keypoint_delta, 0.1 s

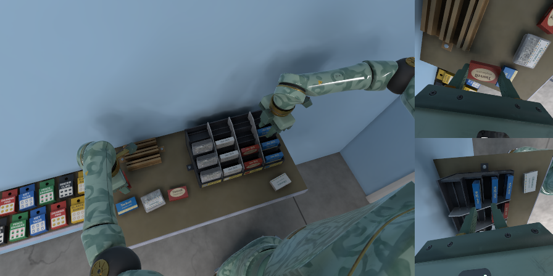R 212 733 443, -10 100 1, 46 5 -89, 32. L -257 819 289, 4 100 4, 51 1 -86, 63. Base. Camera 869, 2 87 48, 100 -3 0

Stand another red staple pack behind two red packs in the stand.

R472490449437480489463499512 L522485493544491530507504485 B500500500
